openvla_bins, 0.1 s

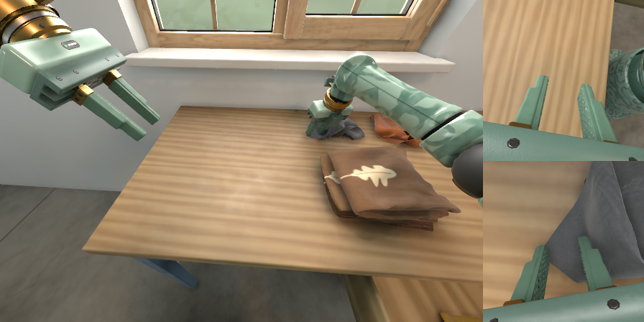R 258 -104 566, -5 48 87, 98 -13 13, 34. L -154 -59 254, 57 62 54, -12 71 -69, 34. Base. Head 6 46. Camera 1130, 0 -70 -72

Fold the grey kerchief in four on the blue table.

128 129 129 128 128 128 78 128 128 128 128 128 128 78 128 128 128 128 128
